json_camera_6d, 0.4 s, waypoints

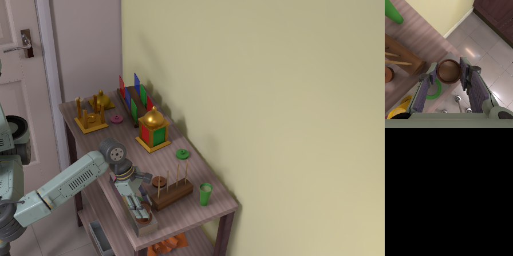R -159 264 1519, 34 79 50, -29 60 -75, 44. Base. Camera 1288, 8 -76 -64
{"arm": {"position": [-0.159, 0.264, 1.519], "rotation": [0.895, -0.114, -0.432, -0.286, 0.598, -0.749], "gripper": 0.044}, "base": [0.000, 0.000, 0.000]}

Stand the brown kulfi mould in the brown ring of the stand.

{"arm": {"position": [-0.160, 0.274, 1.526], "rotation": [0.895, -0.113, -0.432, -0.286, 0.598, -0.749], "gripper": 0.040}, "base": [0.000, 0.000, 0.000]}
